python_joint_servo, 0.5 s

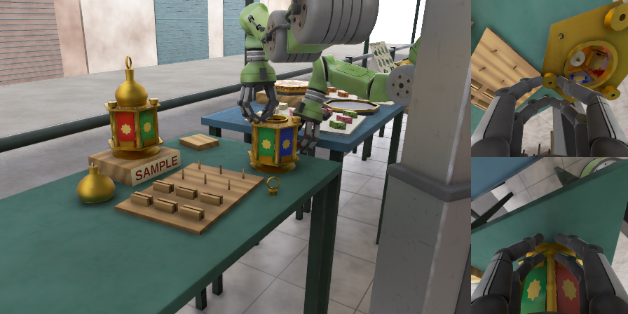R joints -8 16 -1 82 161 120 -41, 491 -45 42, -6 37 -93, -98 -18 0, 16, tips 19 -16 146, 18 16 147, -18 17 147, -18 -16 146. L joints -12 -24 86 39 128 139 -138, 443 113 162, -13 1 -99, -12 -99 0, 18, tips 19 17 147, 18 -17 146, -18 -7 143, -18 7 143. Torso joints 801. Base. Camera -495 582 422, 87 -37 -34, -39 -92 0
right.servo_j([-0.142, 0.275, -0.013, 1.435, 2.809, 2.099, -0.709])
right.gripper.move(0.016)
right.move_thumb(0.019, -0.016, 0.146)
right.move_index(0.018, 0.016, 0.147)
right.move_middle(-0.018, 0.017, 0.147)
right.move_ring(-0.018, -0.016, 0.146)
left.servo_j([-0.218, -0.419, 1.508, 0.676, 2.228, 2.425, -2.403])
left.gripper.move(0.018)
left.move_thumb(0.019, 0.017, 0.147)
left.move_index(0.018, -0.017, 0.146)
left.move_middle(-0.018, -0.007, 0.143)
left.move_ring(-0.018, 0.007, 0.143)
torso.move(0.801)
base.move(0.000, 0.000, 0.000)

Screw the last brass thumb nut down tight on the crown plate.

right.servo_j([-0.148, 0.271, -0.019, 1.431, 2.811, 2.077, -0.695])
right.move_middle(-0.018, 0.021, 0.149)
right.move_ring(-0.018, -0.017, 0.147)
left.servo_j([-0.227, -0.430, 1.546, 0.631, 2.226, 2.384, -2.625])
left.gripper.move(0.003)
left.move_thumb(0.019, 0.008, 0.143)
left.move_index(0.017, -0.005, 0.141)
left.move_middle(-0.018, -0.005, 0.142)
left.move_ring(-0.018, 0.005, 0.142)
